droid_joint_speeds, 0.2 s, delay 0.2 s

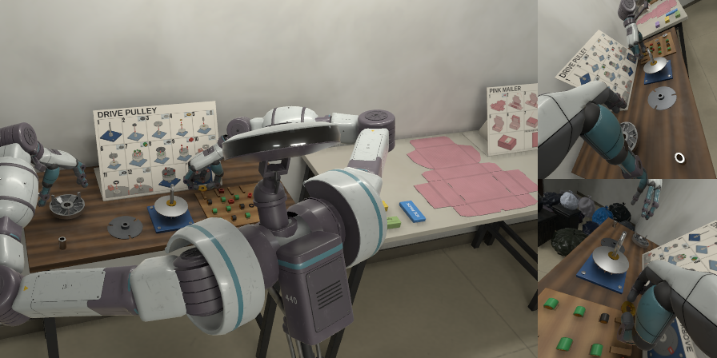R joints 115 61 -102 102 109 -43 -34, 700 -233 50, -5 4 -100, 44 90 2, 13, tips 24 34 133, 26 79 136, 9 55 86. L joints 86 42 -42 88 90 -85 -43, 784 216 153, 0 0 -100, -23 97 0, 119, tips 21 14 152, 30 -130 153, 6 -130 155. Torso joints 422. Camera -622 759 1326, 58 -57 -59, -62 -77 13

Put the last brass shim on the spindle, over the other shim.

[0.29, -0.21, -0.06, 0.18, -0.14, -0.03, 0.54, 0.93, 0.000, 0.000, 0.000, 0.000, 0.000, 0.000, 0.000, 0.000, 0.000, 0.00, 0.00, 0.00, 0.01, 0.00, 0.00, 0.00, 0.00, 0.000, 0.000, 0.000, 0.000, 0.000, 0.000, 0.000, 0.000, 0.000, -0.002]
